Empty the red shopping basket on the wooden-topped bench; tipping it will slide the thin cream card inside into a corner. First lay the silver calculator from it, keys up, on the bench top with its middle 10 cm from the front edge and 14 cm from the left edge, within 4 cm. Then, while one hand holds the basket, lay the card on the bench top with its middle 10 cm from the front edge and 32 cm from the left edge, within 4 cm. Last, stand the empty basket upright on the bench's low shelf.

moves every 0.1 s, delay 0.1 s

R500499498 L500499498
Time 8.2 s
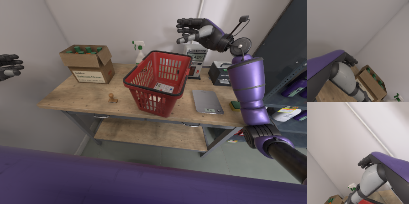C547 R538542435402510515512475596168t526482716i537682718m507683719r478684713l451681680e634624303 L325562368571519567569498427168t526518716i537318718m507317719r478316713l451319680e335651238

R500497498 L500498498
R500492498e505488503 L500494499e497493502
R500487498e511478501 L500489499e496487500
R501481498e511472501 L500483498e496481500
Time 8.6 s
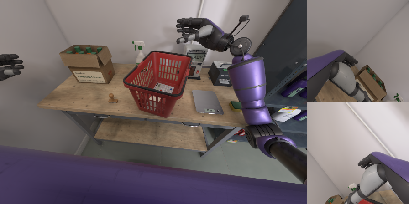C547 R538541435401510514511475596168t526481716i537682718m507683719r478684713l451681680e638622303 L325561368572519567569498427168t526518716i537318718m507317719r478316713l451319680e335650237

R501480498e509470500 L499480497e496478500
R500476498e508468501 L499476498e495475501
R500473498e507466503 L499473499e492473502
R500474498e504468504 L500474498e493474502
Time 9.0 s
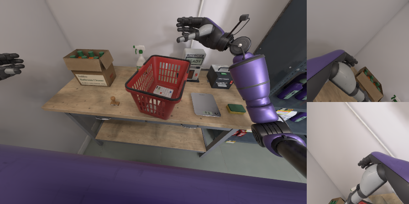C547 R538539437401509514511475596168t526481716i537682718m507683719r478684713l451681680e643618304 L325560369572519567569498427168t526518716i537318718m507317719r478316713l451319680e333649238

R500478499e502472503 L500478498e496477502
R500479499e500474502 L500480499e498479503
R500479498e499475503 L500479499e498478503
R500480498e498476502 L499480498e499478503
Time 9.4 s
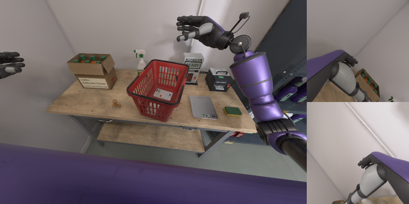C547 R539539438402510514511475596168t526481716i537682718m507683719r478684713l451681680e647615304 L325560371572519567569498427168t526518716i537318718m507317719r478316713l451319680e333648238

R500479498e497475503 L499479498e499478503
R501477498e498474503 L499478499e498477503
R500477498e498473504 L500478499e497476503
R500479498e497475504 L500479498e498477502
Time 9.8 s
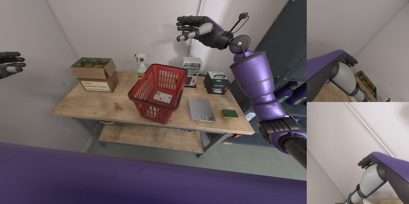C547 R539539439402510514512475596168t526481716i537682718m507683719r478684713l451681680e648615305 L325560372572519567569498427168t526518716i537318718m507317719r478316713l451319680e333650239

R499479498e496476504 L500479498e498478503
R500478499e496476504 L499479498e497478504
R500479499e496476504 L499480498e498478503
R500478498e496475504 L500478498e497477503
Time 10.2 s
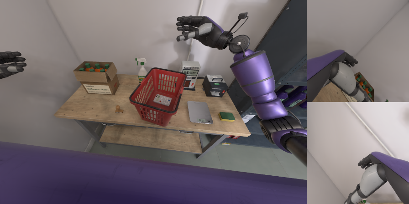C547 R539540440402510514511475596168t526481716i537682718m507683719r478684713l451681680e650611305 L325560373572519567569498427168t526518716i537318718m507317719r478316713l451319680e333648238

R500479498e496476504 L500478499e497477504
R500479498e496475505 L500478499e497477504
R500479498e496476505 L499479499e497477504
R500478498e495476505 L500480498e498478504
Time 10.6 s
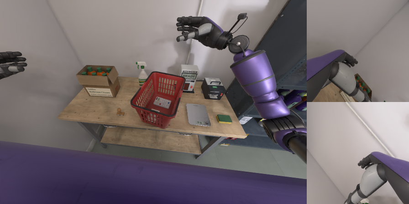C547 R539540441402510514512475596168t526481716i537682718m507683719r478684713l451681680e652610305 L325560373572519567569498427168t526518716i537318718m507317719r478316713l451319680e332648238

R500479498e495476505 L500480498e497478504
R500479498e496476505 L500479498e497477504
R500482498e496477505 L499481498e498478503
R500485498e495480504 L499486498e501480501
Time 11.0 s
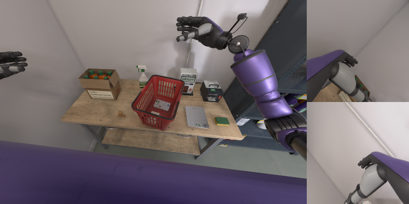C547 R539541441402510514511475596168t526481716i537682718m507683719r478684713l451681680e654608304 L326561374572519567569498427168t526518716i537318718m507317719r478316713l451319680e332648238

R500490498e495486504 L499492498e500487502
Re494493506 L500496499e498493504
R500500499
hold
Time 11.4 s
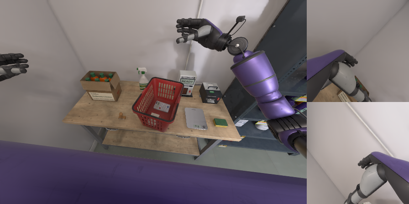C547 R539543441402510515512475596168t526481716i537682718m507683719r478684713l451681680e655608303 L326563374571519567569498427168t526518716i537318718m507317719r478316713l451319680e333649236

hold
hold
R497490492499498504500t500503501i500497501m500497500r500497500l500498501 L511501501498500501500t500497501i500503501m500503500r500503500l500502501
R494482487498496508500t500511501i500489501m500488500r500488500l500492504 L524504506496500503500t500489501i500511501m500512500r500512500l500508505
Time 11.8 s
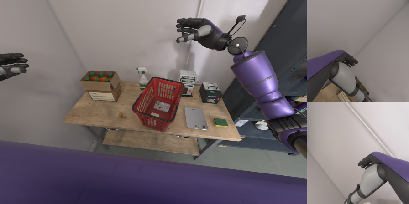C547 R539541440401508513511476596168t526482716i537682718m507682719r478683713l451680680e655608304 L327563374571520567569498427168t526518716i537318718m507318719r478317713l451320680e333649236

R491475482498494511500t500512501i500488501m500488500r500488500l500492504 L536505510495501505500t500489501i500512501m500512500r500512500
R491471478497492514500t500512500i500489500m500488500r500488500 L543506511493501506500t500488500i500511499m500512500r500512500l500507504
R493468476496491515500t500511500i500490500m500488500r500488500 L546507512492501507500t500489500i500510500m500512500r500512500l501509504
R495466476496491515500t500513500i500489500m500488500r500488500l500498501 L548507512492501507500t500488500i500512500m500512500r500512500l501510504
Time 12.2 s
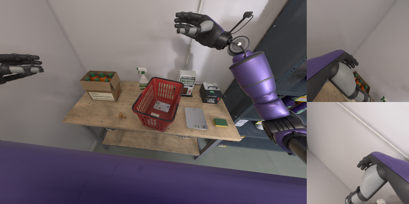C547 R535528431401489502504483598141t527499718i537665720m507666719r478666713l451672684e651612304 L345567380570533564569496427141t527502718i537335719m507334719r478334713l451331686e327644237

R499466477496491516500t500513500i500490500m500488500r500488500 L549507513492501507500t500496500i500503500m500501500r500506500l500507503
R501468477496490516500t500512500i500490500m500488500r500488500l500498501 L549507513492502506500t500487501i500506500m500502500r500504500l500504501
R504468478496490516500t500511500i500490500m500488500r500488500l500497501 L548508513492502506500t500497500i500501500
R506468478496490516500t500510500i500490500m500488500r500488500l500497502 L548508513492502507500t500490501i500506501m500506500
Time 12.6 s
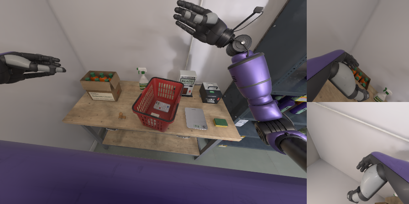C547 R536512421407465490493490599110t526514718i537651720m507650719r478650713l451669686e645617304 L367573387566548558569493428122t527489718i537343720m507340719r478342713l452340689e316633245

R509469479496490516500t500510500i500489500m500488500r500488500l500495503 L549507513493502507500t500504499i501500500m500503500l500499500
R512471480496491516500t500509500i500489500m500488500r500488500l501488505 L548506512493502506500i500499500l501503502
R513476484497492513500t500509500i500488500m500488500r500488500l501493503 L539506510494502505500i500498499l500502501
R511481488497493510500t500509500i500488500m500488500r500488500l500489502 L530504507495502504500l499500500
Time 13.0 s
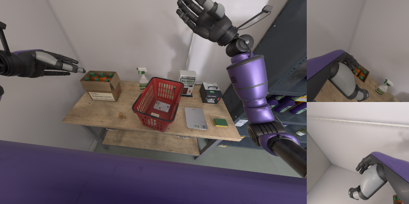C547 R541499412418445482483494598083t527526718i537637720m507634719r478634713l452659690e639622304 L387577393561560551569491428124t526493717i537343720m507343719r478342713l453342690e305613260

R510483489498494510500t500508500i500488500m500495500r500495500l500488501 L527503506496503503500l499497499e483453530
R509485490498494509500t500508500i500494500m500495500r500496500l500487500 L524503505496503503500e485453527
R509488492499495507500t500499500m500498500l500487500 L519503504497502502500e494467526
R510488492499496507500t500508499i500494499m500495499l500483500 L517501504498501502500
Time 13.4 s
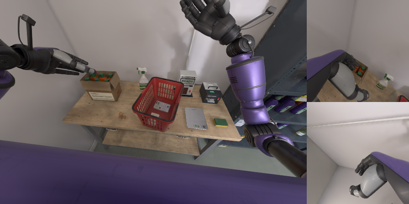C547 R546492408427435478475495597065t527535718i536626720m507626719r478627713l452643691e635625304 L398580396558567546568490428125t526493717i537343719m507343719r478342713l452340690e298594270

R508490492499496506500t500503500i500499500m500499500l500496500 L517502504498501502500e514502537
R509490493499496506500l500496500 L518502504498502501500e525519542
R511489493498496507500t500503500i500499500m499500500l500496500 L522503505497502502500e530523547
R513488492497495508500t500501500i500501500m500501500 L527505507497503503500e532517549
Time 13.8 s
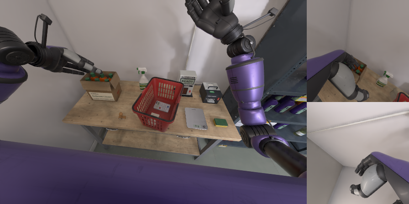C547 R551488406435427476470496595059t527539718i536624720m507624719r478626713l452633691e632627304 L406582398556571542568489428125t526493717i537343719m507343719r478342713l452340690e305596285

R516486490497494509500 L531505507497503503500
R519486490498494510500 L534506507496503504500
R524484489497492513500 L541507509496505506500
R529484489496491515500 L547510510496507507500
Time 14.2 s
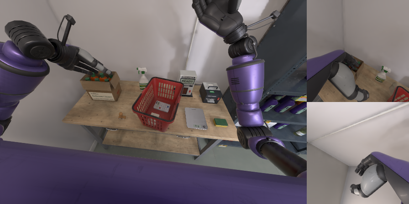C547 R558482402447419475463496593059t527540717i537625720m507625719r478626713l452630691e629629303 L418585402552577536567489426125t526493717i537343719m507343719r478342713l452340690e315598300

R532486490495490515500t500499500 L551512510496509507500
R534488491495490515500 L551512508497510507500e540498539
R535489491495490515500 L550513507498511507500e530488532
R535491492495490515500 L548514506499512507500e522482527
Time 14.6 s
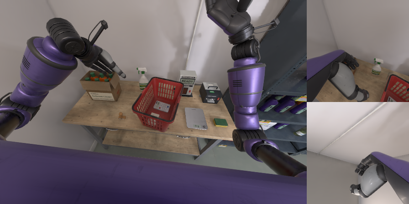C547 R577475398474406478449494586060t527539717i537625720m507625719r478626713l452630691e624635300 L443593406544587523556493418125t526493717i537343719m507343719r478342713l452340690e336595325

R536494494495490515500 L548515504500514507500e524489523
R538497497495490515500 L547515503501515506500e528501519
R539498499495491515500 L545515502501515506500e527505516
R539500501494491515500 L543516501501516506500e526505514
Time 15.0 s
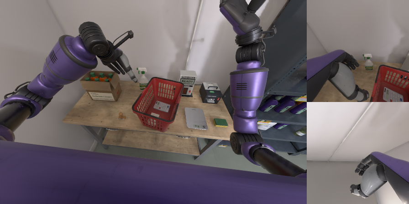C547 R595474398499401485438489578060t527539717i537625720m507625719r478626713l452630691e621639298 L463601408535593512537498407125t526493717i537343719m507343719r478342713l452340690e348591336

R538503503494492515500 L542514500502516505500e525505512
R537506505493492515500 L542515500502515505500e524507511
R536508507493492515500 L542515500502515505500e528504512
R536510509493492515500 L542515500502515505500e528504511
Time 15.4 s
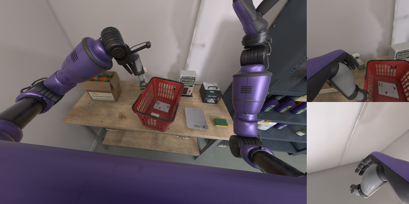C547 R613476402522402498431483571060t527539717i537625720m507625719r478626713l452630691e620642294 L482608408526597504513501401125t526493717i537343719m507343719r478342713l452340690e360590343

R534513510492493514500 L542515501502515505500e529502511
R532514511491493514500 L542515500502515505500
R531517512491493514500 L542515500502515505500
R529520513491493514500 L542515500503515505500
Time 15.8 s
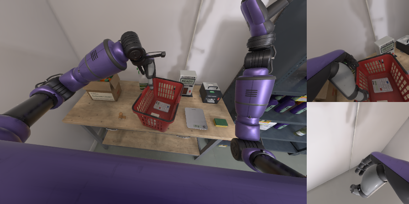C547 R627482408539409513428478566060t527539717i537625720m507625719r478626713l452630691e622644292 L498614409516599500491501400125t526493717i537343719m507343719r478342713l452340690e370588347

R527523513491493514500 L541516500503515505500
R525524513491493514500 L538514500502513504500
R522526513490493513500 L531511499502510502500e524500505
R520528514490493513500 L523508498502508501500e515502502
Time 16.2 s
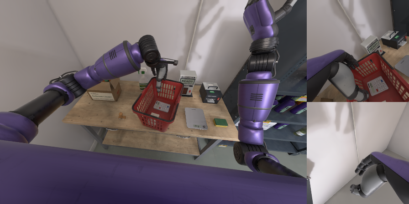C547 R640494416555423532426472561060t527539717i537625720m507625719r478626713l452630691e625646287 L514621410504600498469500405125t526493717i537343719m507343719r478342713l452340690e385586352

R517529513490493513500 L510503498
R515530513490493513500 L501500499
R512533512489493513500
R510535511489494513500
